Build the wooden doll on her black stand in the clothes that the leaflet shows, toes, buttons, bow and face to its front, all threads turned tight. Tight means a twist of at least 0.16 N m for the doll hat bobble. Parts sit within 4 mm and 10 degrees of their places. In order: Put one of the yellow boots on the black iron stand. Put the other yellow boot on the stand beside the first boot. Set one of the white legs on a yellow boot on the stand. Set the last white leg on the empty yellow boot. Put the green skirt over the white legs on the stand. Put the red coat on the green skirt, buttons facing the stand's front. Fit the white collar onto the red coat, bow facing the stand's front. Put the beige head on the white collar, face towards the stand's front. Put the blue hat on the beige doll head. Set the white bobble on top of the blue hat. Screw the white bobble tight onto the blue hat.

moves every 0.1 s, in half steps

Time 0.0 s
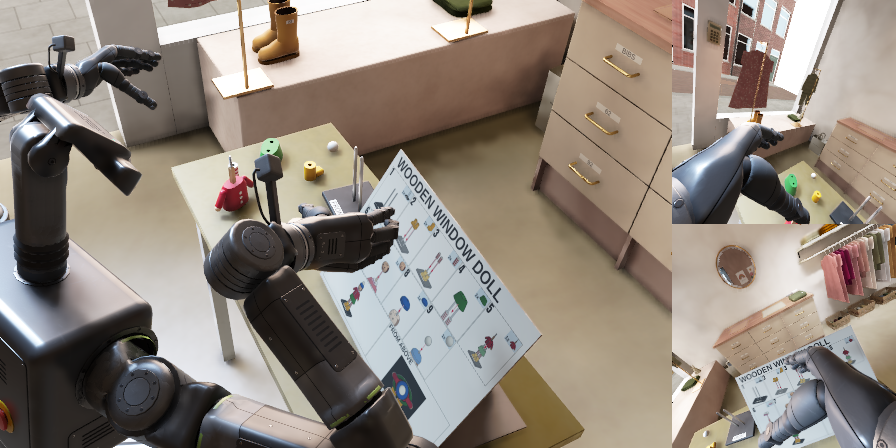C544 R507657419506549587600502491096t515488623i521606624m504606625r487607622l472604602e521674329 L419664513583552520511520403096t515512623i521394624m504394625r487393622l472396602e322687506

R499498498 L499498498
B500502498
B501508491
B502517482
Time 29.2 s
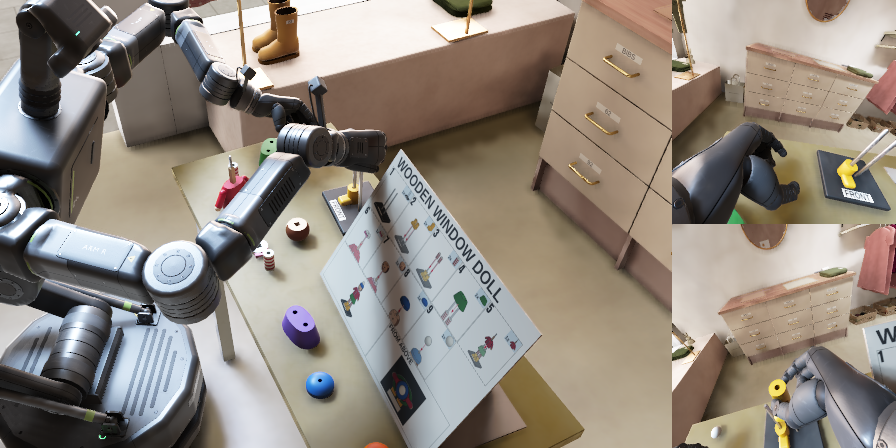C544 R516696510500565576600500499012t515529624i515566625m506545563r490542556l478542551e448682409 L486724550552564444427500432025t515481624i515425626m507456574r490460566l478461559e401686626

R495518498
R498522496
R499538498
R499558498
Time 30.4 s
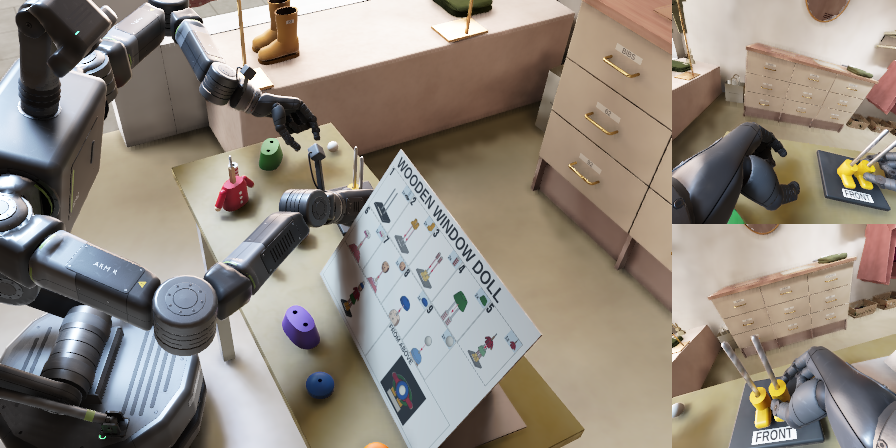C544 R516731510501566575600500499012t515529624i515566625m506545563r490542556l478542551e446701408 L486724550552564444427500432025t515481624i515425626m507456574r490460566l478461559e401686626

hold
R499500498
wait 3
Rt500504499i500496499 Lt500499500i500502499
Rt500501500i500499500
Rt500499500i500501500 Li500501500
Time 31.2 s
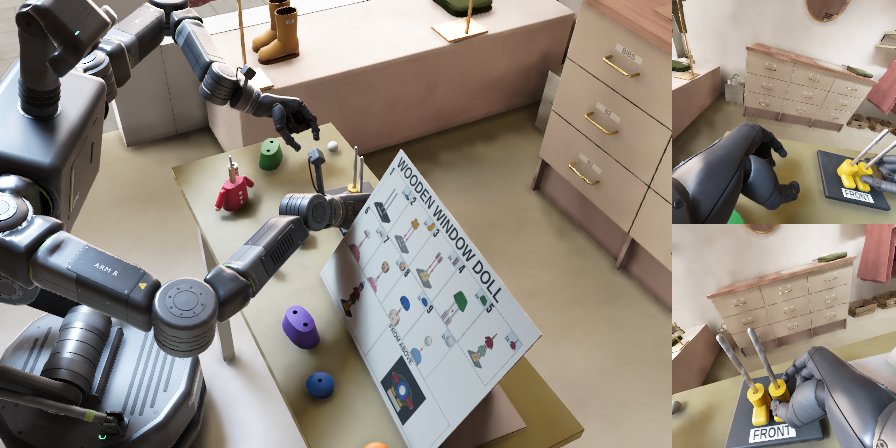C544 R516734510501566575600500499012t515528624i515566625m506545563r490542556l478542551e446702408 L486725550552564444427500432024t515481624i515427625m507456574r490460566l478461559e401686626

Rt500498500i500502500 Lt500499500
Rt500498500i500502500
Rt500497500i500503500
Rt500493500i500506500m500499504r500500503l500499503
Rm500500506r500499504
Rm500500506r500497505l501498506
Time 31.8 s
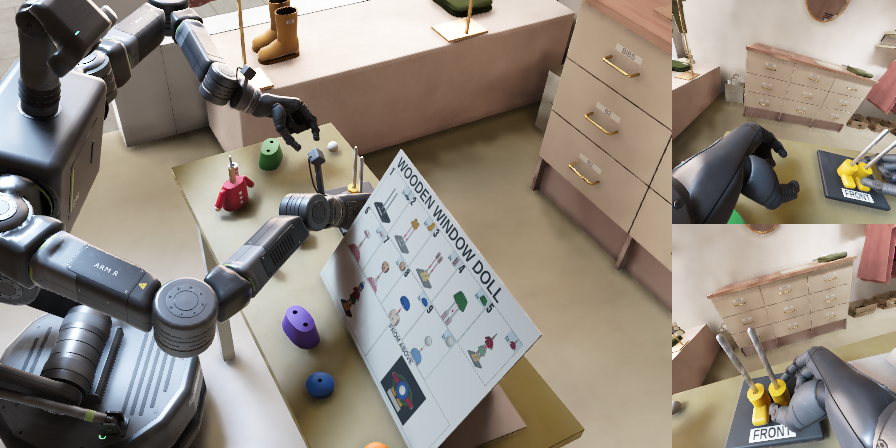C544 R516734510501566575600500499021t515523624i515572625m506544565r490542558l478541552e446702408 L486725550552564444427500432023t515480624i515427626m507456574r490460566l478461559e401686626

Rm500500506r500499505l500499503
Rm500499505r500499504
Rm500499504r500501503l500500502
R499490498r500500502
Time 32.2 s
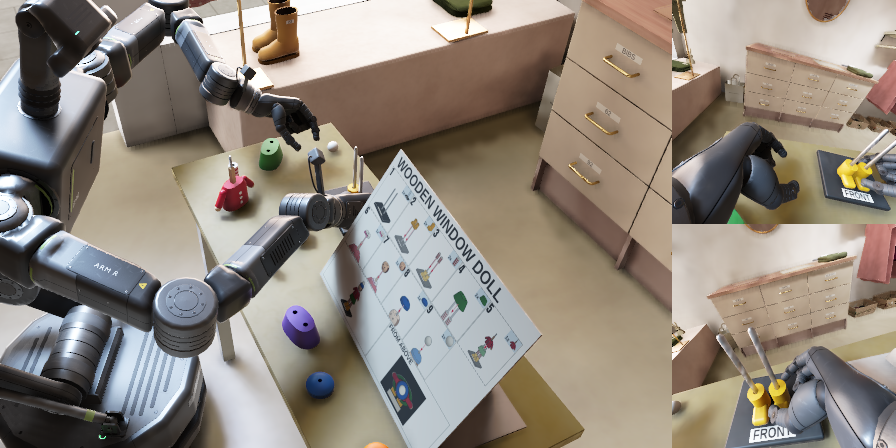C544 R516734510501566575600500499024t515520624i515574625m506544573r490540564l478540556e446702408 L486724550552564444427500432023t515480624i515427626m507456574r490460566l478461559e401686626

R499476498r500500502
R497460499l500500502 L497496490500504500500
R497446499500502500500 L496496475500510500500
R497432499500504500500 L497496454501518502500
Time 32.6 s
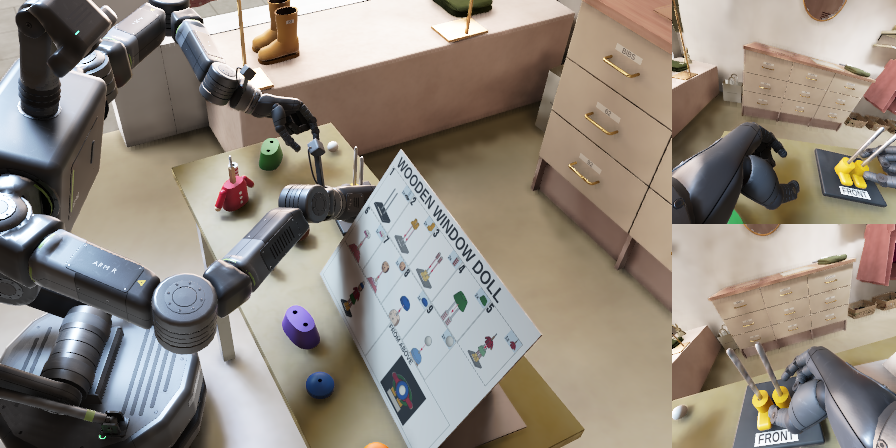C544 R516729510501566575600500499024t515520624i515574625m506543574r490540566l478540559e446698408 L486724549551564443426500433023t515480624i515427626m507456574r490460566l478461559e402686626

R497416499500506500500l501500501 L500496435503528501500
R496406502500506500500 L500492423503536501500
R497404504500506500500 L502490422503538501500
R497404504502506499500 L503488428504540503500e538484482
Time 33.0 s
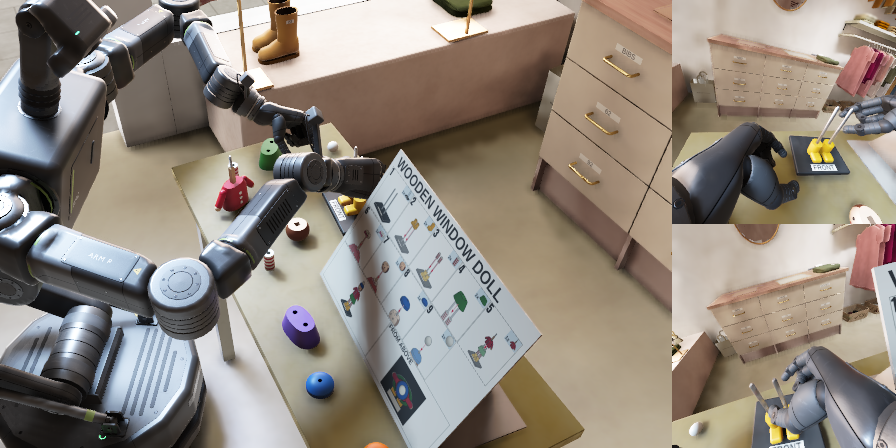C544 R516710510505566575600500494024t515520624i515574625m506543574r490540566l479539560e447690408 L486724534536566434412500452023t515480624i515427626m507456574r490460566l478461559e409686623

R496406502502508499500 L502488431504540503500e536480483
R495400503500510500500 L502488434504540500500e538482478
R493392504500510500500 L498490436504540500500e536484479
R490384503500510500500 L495490435504540500500e539480475
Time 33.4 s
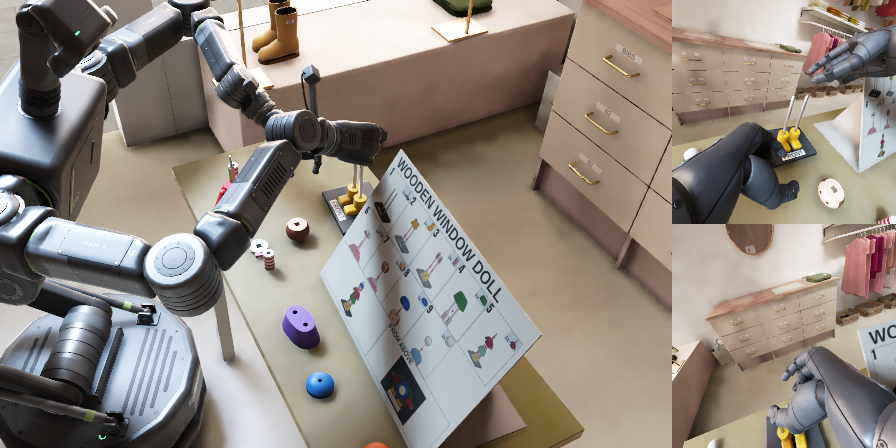C544 R516693511509566575599500488024t515520624i515574625m506543574r490540566l479539560e448679411 L486722522518568429403500475023t515480624i515427626m507456574r490460566l478461559e417682619

R488382499500512500500 L492490437503540501500e538478473
R482386496500512500500 L491490435503540501500e541474470
R477402491500510500500 L490492438502540499500e540470468
R471428484502508499500 L489494436504540498500
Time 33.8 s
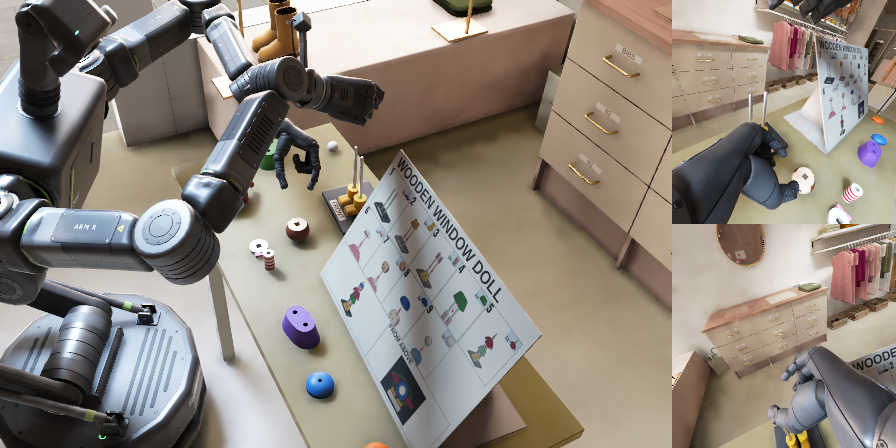C544 R513670511515566574598500481024t515520624i515574625m506543574r490540566l479539560e447666414 L484721509497569428400500503023t515480624i515427626m507456574r490460566l478461559e425677613

R466458477502506499500 L488496434504540498500
R461492464500506500500 L488496430504540498500
R453522450500508500500 L488500425504540498500
R450544434500510500500 L483512425504540498500
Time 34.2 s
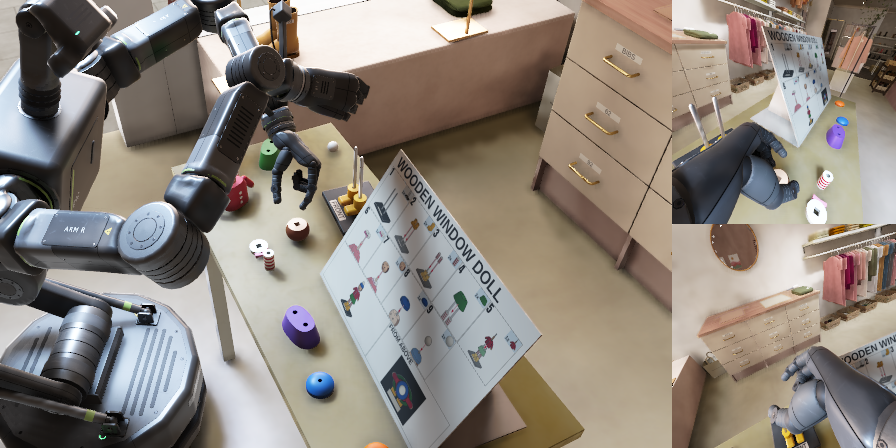C544 R505665504519565573597500475024t515520624i515574625m506543574r490540566l479539560e444664407 L481721494476571434406500534023t515480624i515427626m507456574r490460566l478461559e434671603

R451558419500512500500e465526417 L480524427504538498500
R456560408500512500500 L479530439504532498500
R462556400500510500500 L482526457502522499500
R468552395500510500500 L485518476502512499500
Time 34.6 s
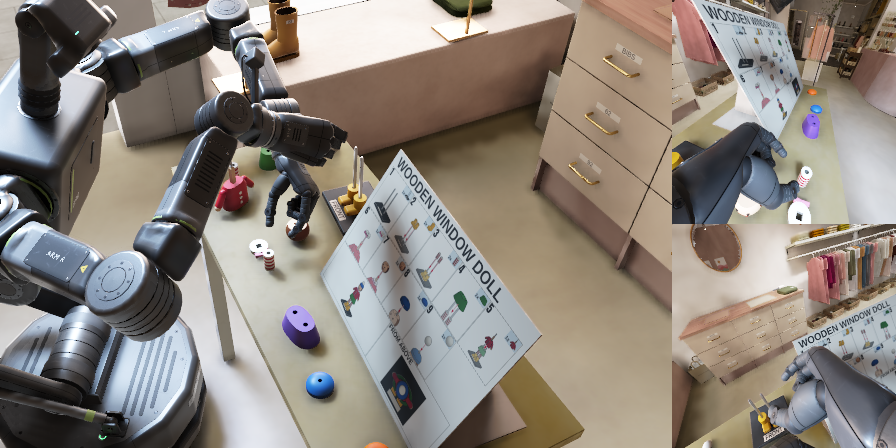C544 R497677486526565572594499467024t515520624i515574625m506543574r490540566l479539560e435670389 L477726482463573443416500554023t515480624i515427626m507456574r490460566l478461559e443678594

R473544392500510500500
R476534393498508501500
R480524397498506501500 L498498501
R484514414500506500500
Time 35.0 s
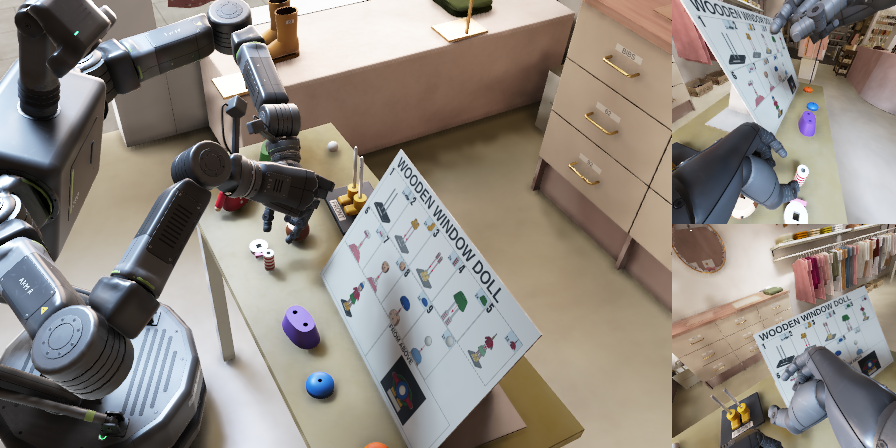C544 R492685465530565570592499461024t515520624i515574625m506543574r490540566l479539560e421677373 L476727481462573444417500556023t515480624i515427626m507456574r490460566l478461559e443679593

R487502437
R490494464500502500500
hold
R497498499
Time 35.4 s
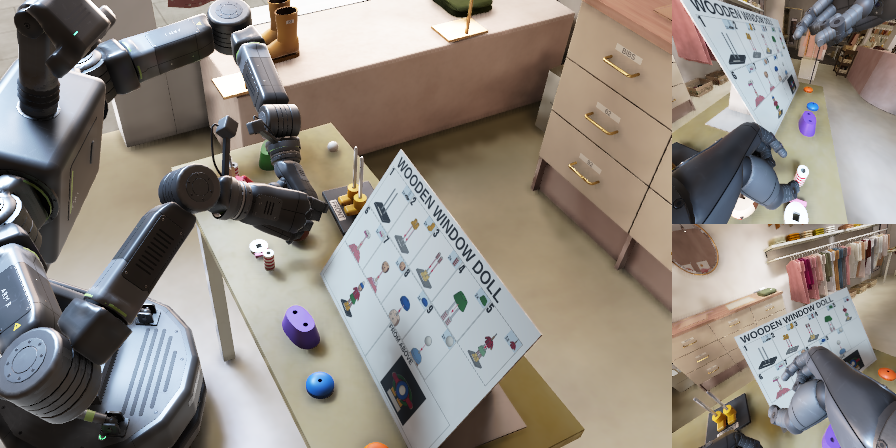C544 R491685455532565570591499459024t515520624i515574625m506543574r490540566l479539560e414679368 L476728481462573444417500556023t515480624i515427626m507456574r490460566l478461559e443679593

hold
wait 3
R497498504
hold
R497498504
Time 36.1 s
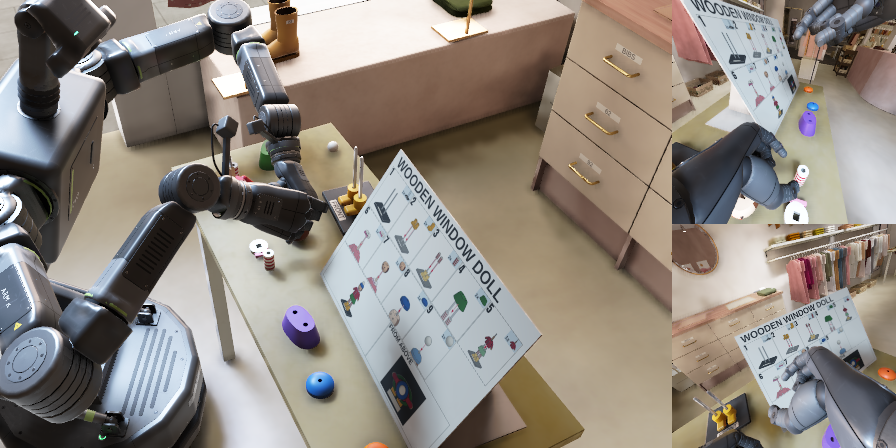C544 R491685456531565570591499459024t515520624i515574625m506543574r490540566l479539560e414679368 L476728481462573444417500556023t515480624i515427626m507456574r490460566l478461559e443679593

hold
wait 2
L491510491t500496500i500504500
L485524481497502499500i500505499r500500499
L481534472t500499500i500502500r499500500e517502476
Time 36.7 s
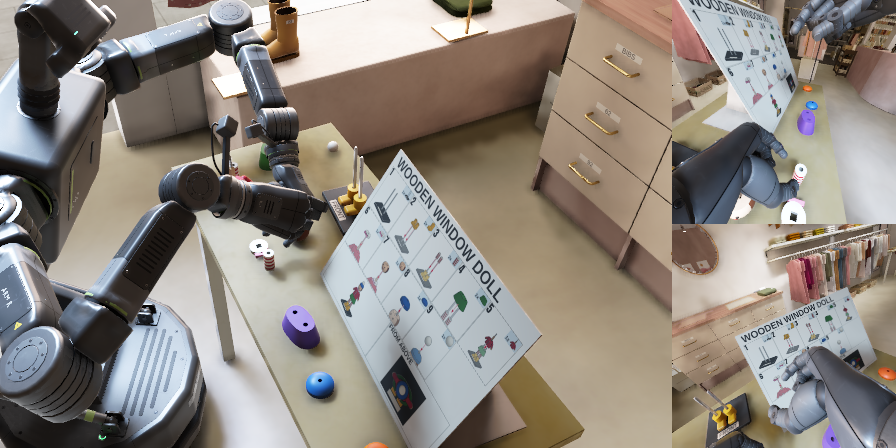C544 R491685456531565569591499459024t515520624i515574625m506543574r490540566l479539560e414679368 L475730479462573444417500556019t515477624i515430625m507456574r490460566l478461559e444679592

Re501494502 L481534472t500499500i500502500r499500500e516494471
L483526475t500495499i500506499m500500499r500500499l500500499e515490472
R498494501500500500500 L484518483t500499500i500502500m499500500r501500500l500500501e509494479
L492512493t500495499i500505499m500500499r501500499l501500499e507500487
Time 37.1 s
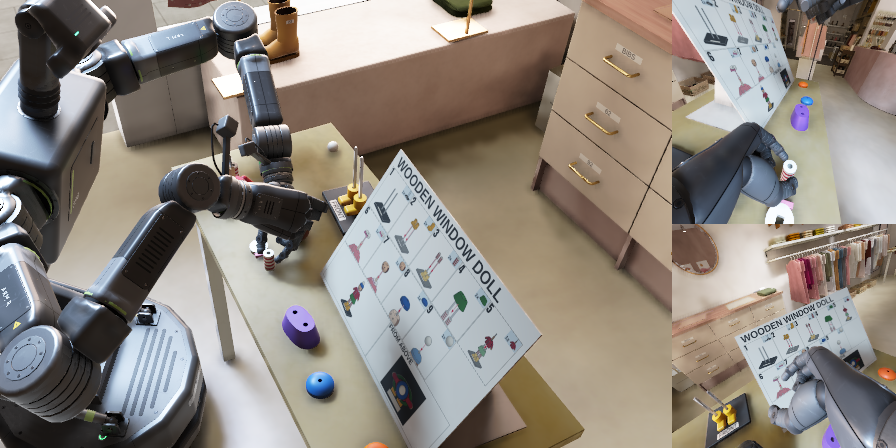C544 R491685456531565569591500459024t515520624i515574625m506543574r490540566l479539560e414678368 L472736474461573443418500557014t515474624i515434625m506457573r490460565l478461559e447678586

L497502499t500501501i500497501m500500501r500500501l501500501e503502496
Le502504499
hold
Lt500501500
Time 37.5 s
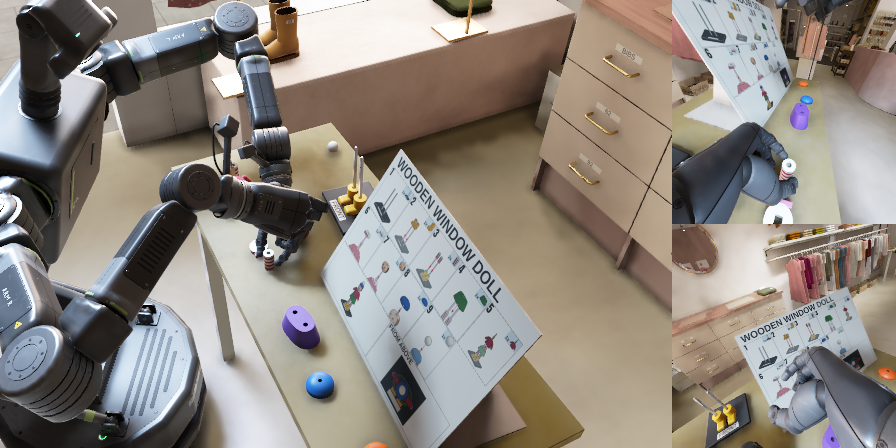C544 R491685456531565569591500459024t515520624i515574625m506543574r490540566l479539560e414678368 L472737474462573443418501557016t515475625i516431626m506457574r490460566l479461560e447678586

Lt500494500i500506500
hold
Lt500494500i500507500
Lt500495500i500507500
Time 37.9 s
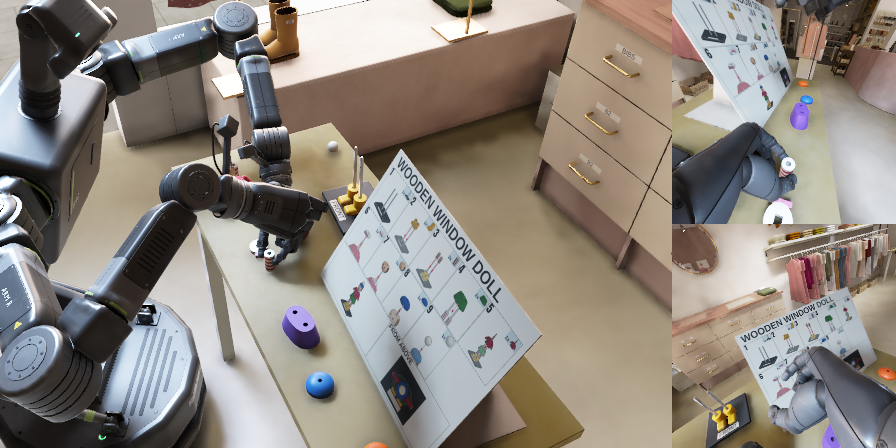C544 R491685456531565569591500459024t515520624i515574625m506543574r490540566l479539560e414678368 L472737474462573443418501557008t515470625i516436626m506457574r490460566l479461560e447678586

Lt500498499i500503499
Lt500494498i501506498m500500499r500500499l500500499
Lt500491497i501508497m500500497r500500497l500500497
hold
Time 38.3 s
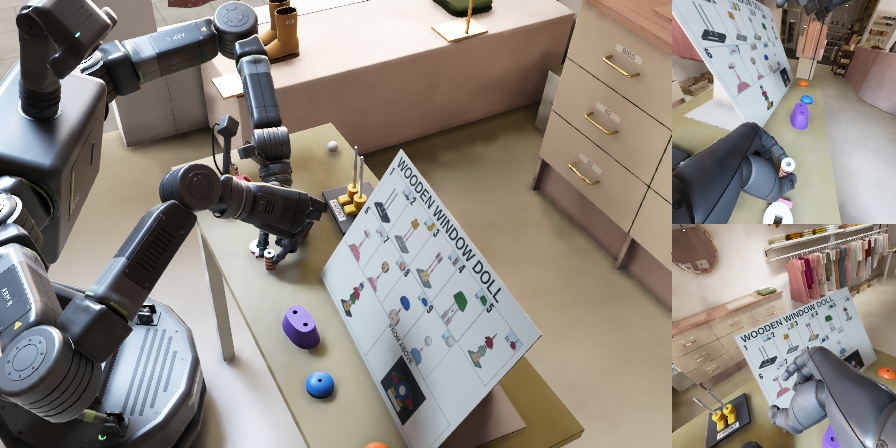C544 R491685456531565569591500459024t515520624i515574625m506543574r490540566l479539560e414678368 L472737474462573443418501557007t515469624i516438626m506456573r490460565l479460559e447678586

L497492499t501491498i501508498m500500497r500500497
L497478499m500500497r500500497l501500498
L498460501500498500500m500500497l501499498
L500444504500496500500m500500497r500500497l501499498
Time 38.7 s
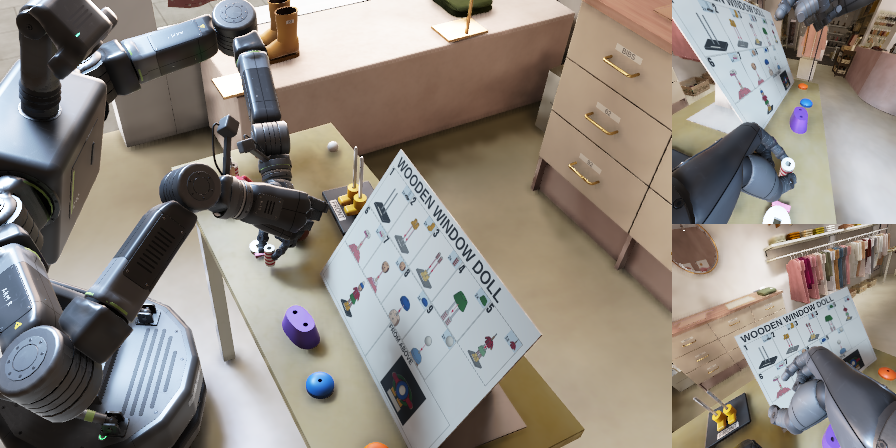C544 R491685456531565569591500459024t515520624i515574625m506543574r490540566l479539560e414678368 L472732474462573443417500556006t515469624i515438626m507456569r490460561l479460555e447676587

L507430514500492500500i501509497m500500497r500500497l500500498
L521418527500488500500
L536412540500484500500m500500497r500499498l500500498e475468529
L549418551500484500500e472472533
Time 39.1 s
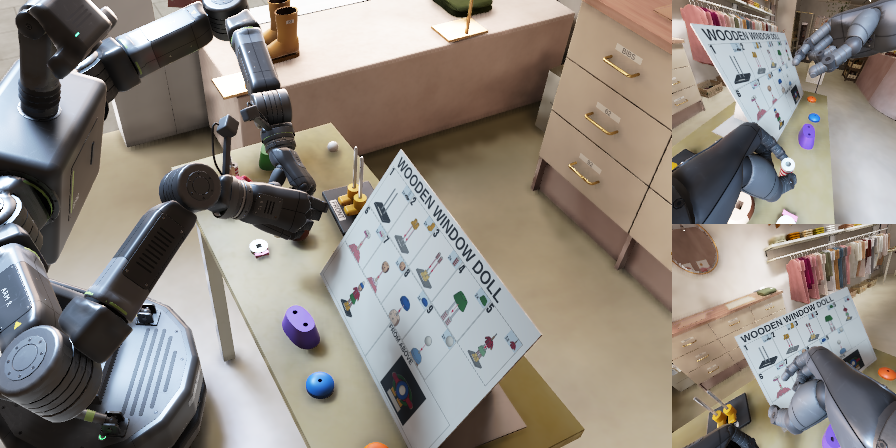C544 R491685456531565570591500459024t515520624i515574625m506543574r490540566l479539560e414678368 L476718478466573440413500549007t515469625i515439625m507456566r490460559l479460553e443669591

L557424554500482500500
L562426553500480500500m500499498r500499499l500499499
L565428552500480500500
L569438559500480500500
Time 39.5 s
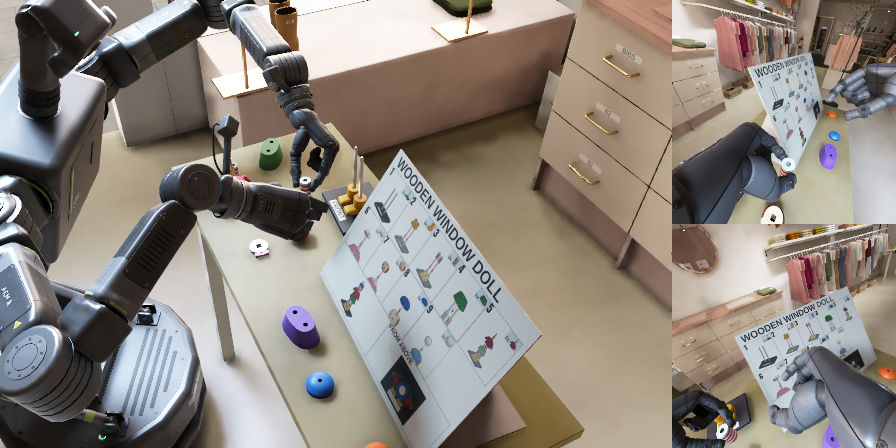C544 R491685456531565569591500459024t515520624i515574625m506543574r490540566l479539560e414678368 L489703489474573436407500537007t515469625i515439625m507455564r490459557l478459552e438665596

L573450566499480498500r499499499
L573458570499480498500
L574464572500482500500e493500508
L572472568500484500500e500500500
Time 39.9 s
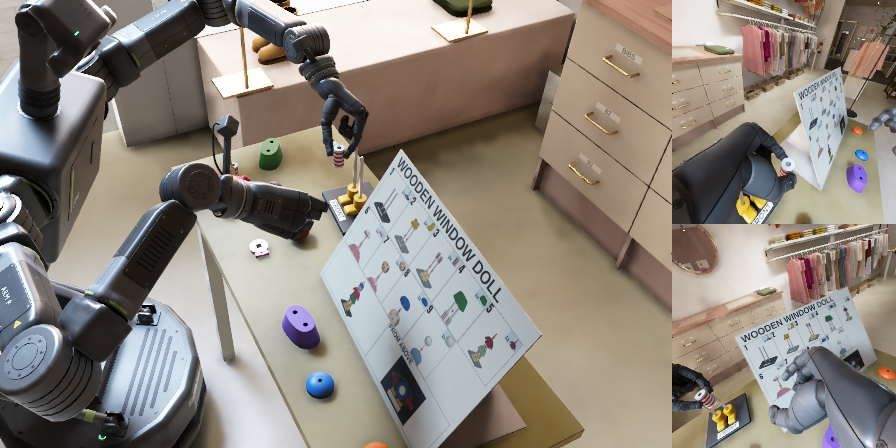C544 R491685456531565569591500459024t515520624i515574625m506543574r490540566l479539560e414678368 L507694504484573433403500523007t515469625i515439625m507455563r490458557l478459552e436665599

L563482560500486500500
L546496546500490500500
L529506530
L512514514
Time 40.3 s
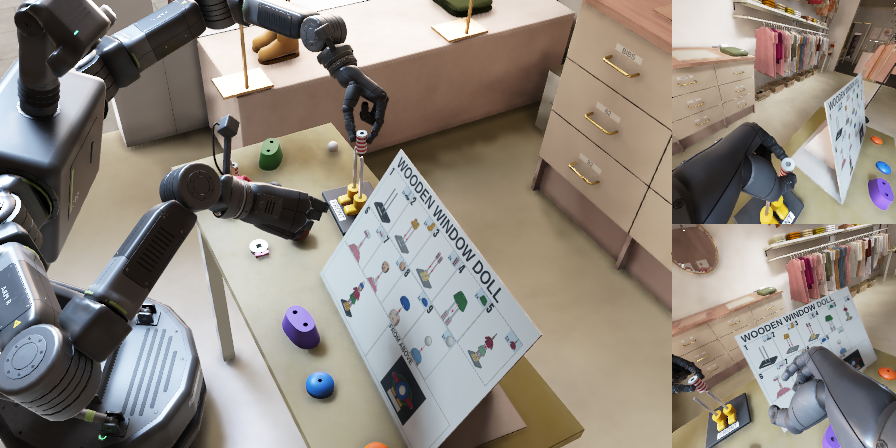C544 R491685456531565569591500459024t515520624i515574625m506543574r490540566l479539560e414678368 L516693512488572432402500518007t515469625i515439625m507455563r490458557l478459552e436667599

L502514504
hold
hold
hold
L497504499500498500500
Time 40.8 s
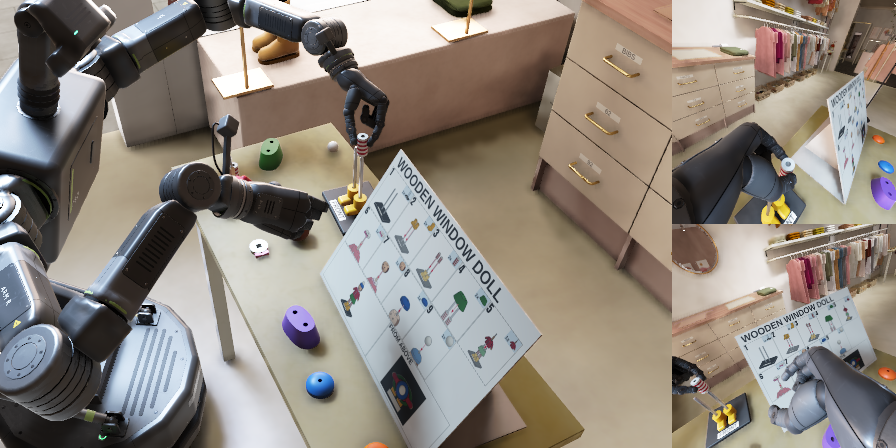C544 R491685456531565569591500459024t515520624i515574625m506543574r490540566l479539560e414678368 L516695513488573432402500518007t515469625i515439625m507455563r490458557l478459552e436668599

L498512496
L498518496
L499522498
L497532499
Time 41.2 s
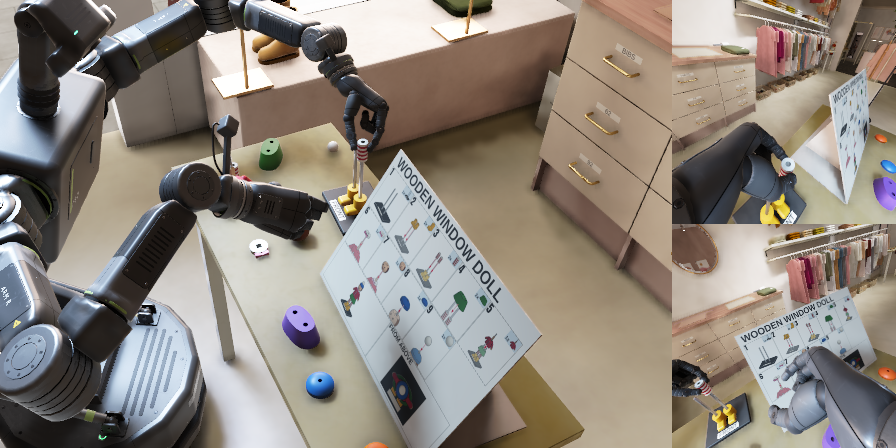C544 R491685456531565569591500459024t515520624i515574625m506543574r490540566l479539560e414678368 L516699512488573432401500517007t515469625i515439625m507455563r490458557l478459552e437669600

L497544499
L498554501e504518500
L498558501
L498558501
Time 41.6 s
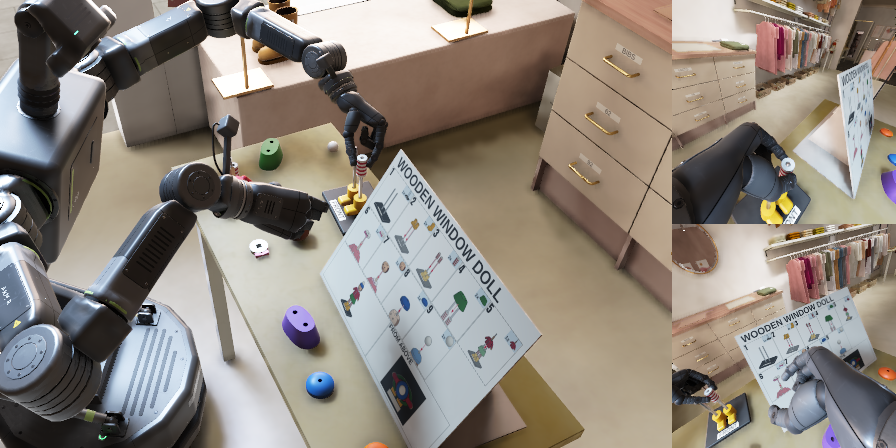C544 R491685456531565569591500459024t515520624i515574625m506543574r490540566l479539560e414678368 L516709512488573432401500517007t515469625i515439625m507455563r490458557l478459552e437673600

L496556502
L498554501
L497548499
L497536499
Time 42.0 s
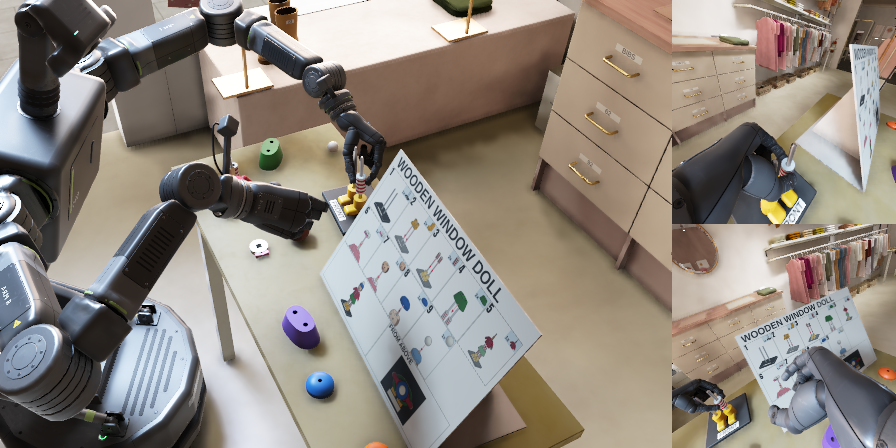C544 R491685456531565569591500459024t515520624i515574625m506543574r490540566l479539560e414678368 L516719512488572432401500517007t515469625i515439625m507455563r490458557l478459552e438678600

L498522501
L498508501
hold
hold
Lt500496499i501504499
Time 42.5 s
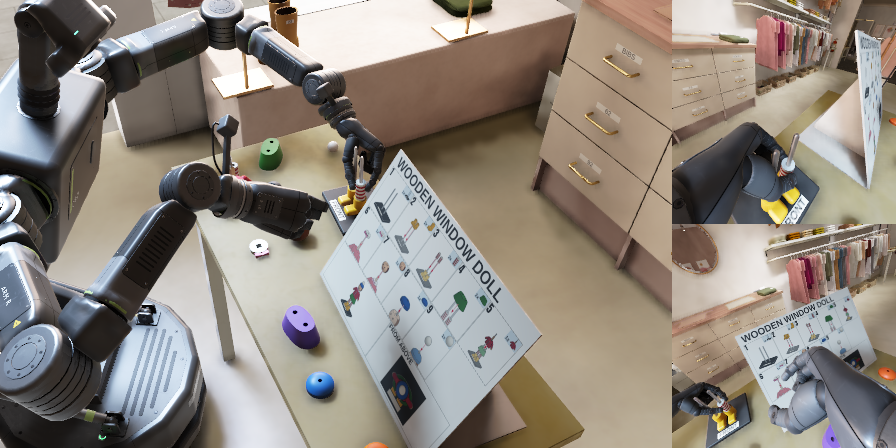C544 R491685456531565569591500459024t515520624i515574625m506543574r490540566l479539560e414678368 L516724512488573432401500517009t515470625i515438626m507455563r490458557l478459552e438680600

Lt499500500i500501500
Lt500501500i500499500
Lt500502500i500498500
Lt500502500i500498500
Lt500503500i500497500
Lt500507500i499493500m500502503r500502502l500501502
Lt500506500m500502504r501503504l500501503
Li500495500m500502507r500501506
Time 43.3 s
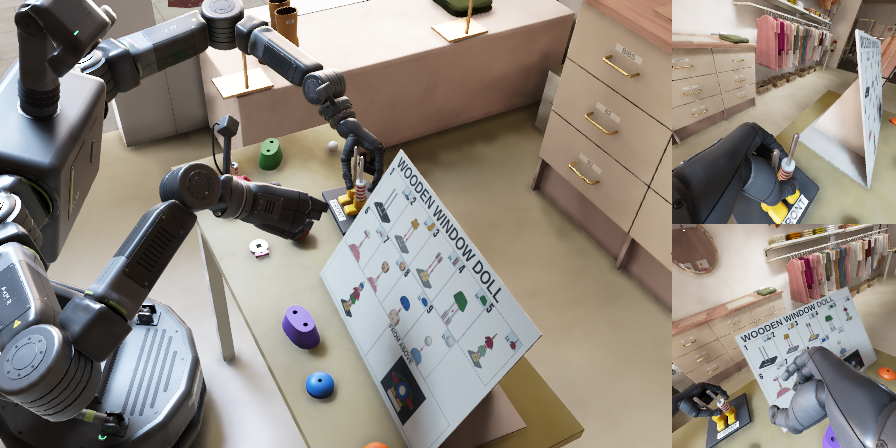C544 R491685456531565569591500459024t515520624i515574625m506543574r490540566l479539560e414678368 L516724512488573432401500517018t515477625i515431626m507457566r490460559l478460553e438680600

Lm499500506r500500505l501502503
Lm499499506l501502503
Lr500500502l501501503
Lr500500502
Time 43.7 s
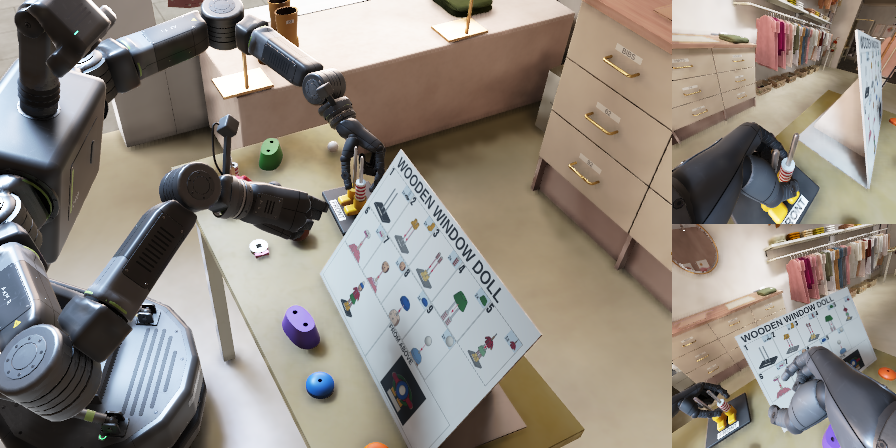C544 R491685456531565569591500459024t515520624i515574625m506543574r490540566l479539560e414678368 L516724512488573432401500517020t515478625i515428626m506457572r490460564l479462557e438680600

Lm500500501r500500502l500500502
L498490501
L498478501l500500501
L497462499e501480497
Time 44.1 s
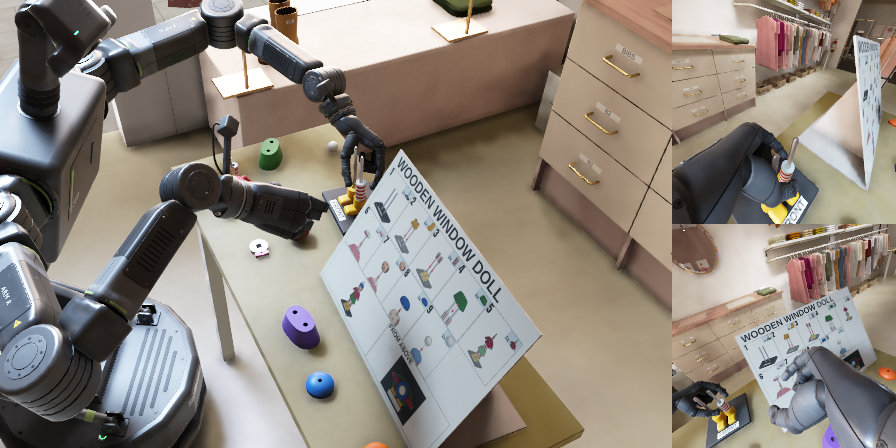C544 R491685456531565569591500459024t515520624i515574625m506543574r490540566l479539560e414678368 L516721512488572432401500517020t515478625i515428626m506457574r490460566l479462559e438679600

L497452499e499474498
L497440499
L498430501
L496422500499498498500
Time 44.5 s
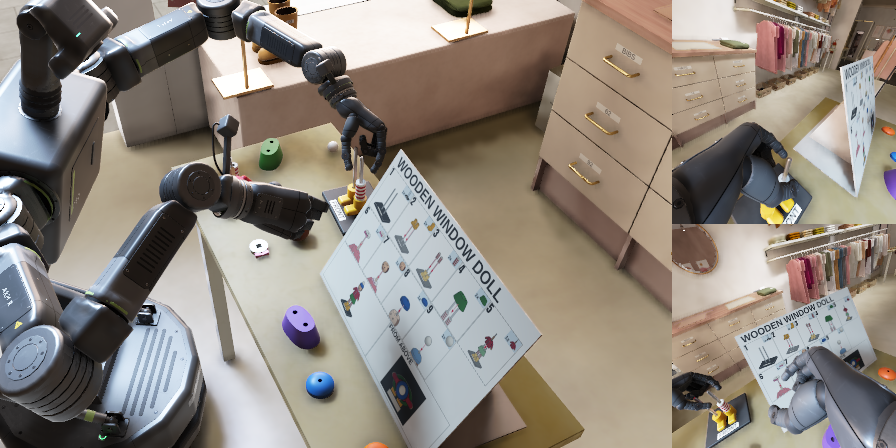C544 R491685456531565569591500459024t515520624i515574625m506543574r490540566l479539560e414678368 L516709512489572432401500517020t515478625i515428626m506457574r490460566l479461559e437674600

L492420497497494499500
L480422488497488499500e487448498
L464424478494480501500e478432500
L447440471494478501500
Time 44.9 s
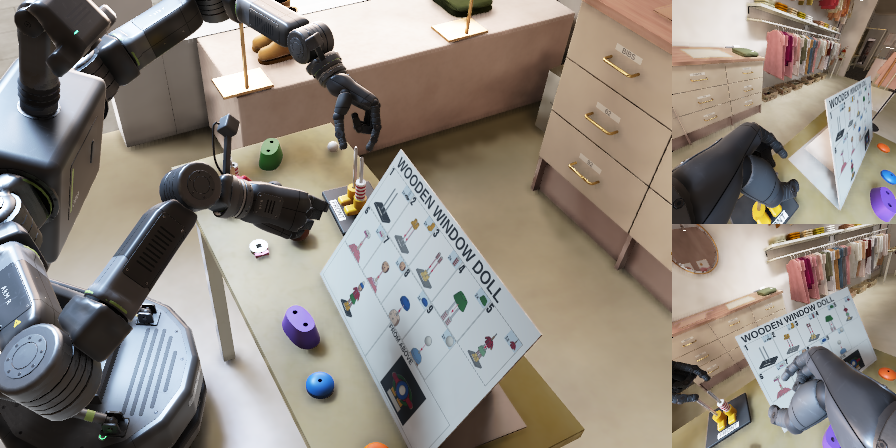C544 R491685456531565569591500459024t515520624i515574625m506543574r490540566l479539560e414678368 L513696510494571430400501509020t515478625i515428626m506457574r490460566l479461559e434663601

L436464477494478501500
R498500501 L438492489494478501500
L442514506492478502500
L450542517492478502500
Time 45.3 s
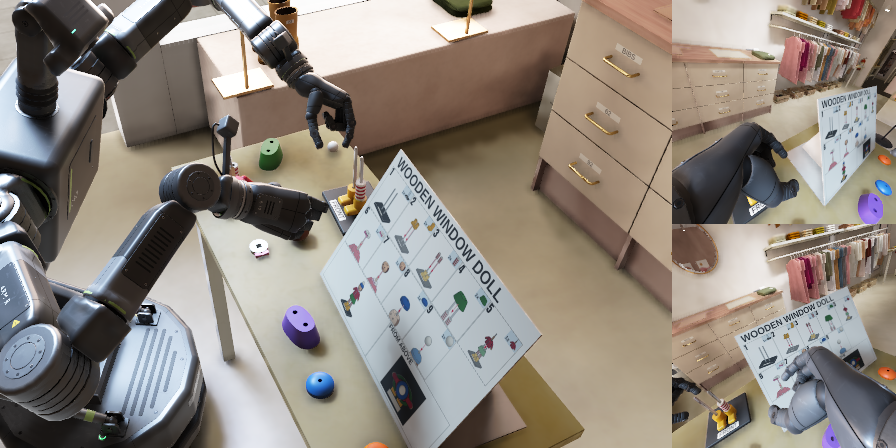C544 R491685456531565570591500459024t515520624i515574625m506543574r490540566l479539560e413678368 L500693507507567426400500491020t515478625i515428626m506457574r490460566l479461559e427655604

L460570523493476499500
L472584524493480499500e494552528
L482578521495488498500
L486560516498494501500
